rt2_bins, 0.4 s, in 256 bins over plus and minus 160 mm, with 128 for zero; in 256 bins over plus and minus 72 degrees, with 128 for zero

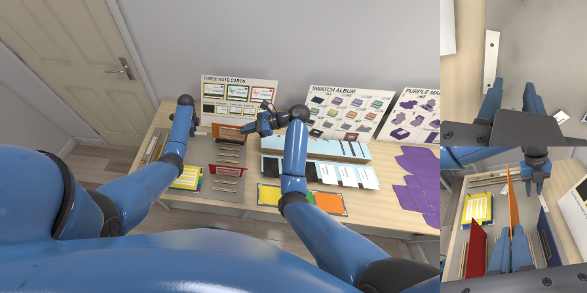R 553 4 253, -2 82 -57, 100 6 5, 5. L 627 278 71, 0 0 -100, -100 -7 0, 32. Base. Head 11 57. Camera 99 14 810, 53 11 -84, 20 -98 0

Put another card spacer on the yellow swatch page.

0 128 128 128 128 128 128 255 134 127 127 128 128 128 169 128 128 128 128 128
